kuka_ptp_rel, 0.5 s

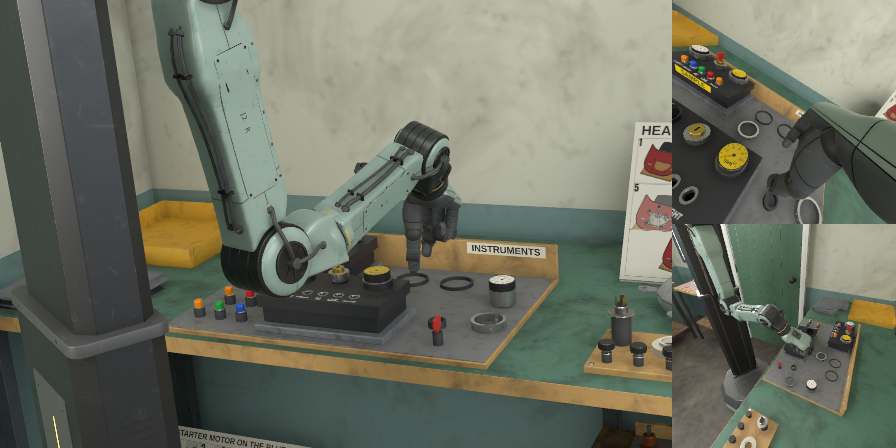R joints -15 3 105 22 -75 -18, 530 230 129, -8 16 -98, 80 61 3, 32, tips 19 20 149, 19 92 150, 8 52 89, -13 48 79. Torso joints 815. Base. Camera -476 -1279 747, 47 83 -29, 85 -51 -9

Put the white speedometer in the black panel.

PTP_REL {A1 -4.47, A2 -4.34, A3 -1.40, A4 -28.87, A5 21.02, A6 34.61}
